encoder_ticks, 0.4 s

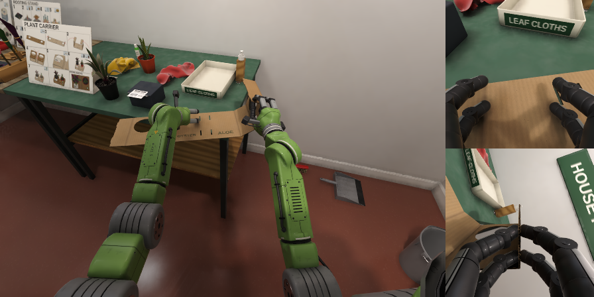R joints 1 -17 63 74 13 -34 21, 711 -203 1010, 100 2 0, 0 -28 96, 0, tips 19 -6 146, 18 6 147, -18 5 146, -18 -7 146. L joints -9 32 31 48 18 -65 107, 832 73 890, 81 -14 -56, -17 -99 0, 80, tips 18 48 146, 18 -48 147, -18 -47 147, -18 49 146. Torso joints 558. Base. Head -6 45. Camera 112 -9 1407, 70 -8 -71, -11 -99 0
2064,1852,2761,2888,2201,1665,2284,0,19,-6,146,18,6,147,-18,5,146,-18,-7,146,1943,2416,2396,2593,2254,1314,3262,80,18,48,146,18,-48,147,-18,-47,147,-18,49,146,558,0,0,2048,1976,2564

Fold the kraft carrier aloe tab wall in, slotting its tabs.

1989,1863,2757,2895,2064,1645,2201,0,19,26,124,18,-39,109,-18,-38,112,-18,36,110,1943,2418,2387,2585,2253,1320,3260,81,18,48,147,18,-49,147,-18,-50,147,-18,53,147,558,0,0,2048,1976,2564
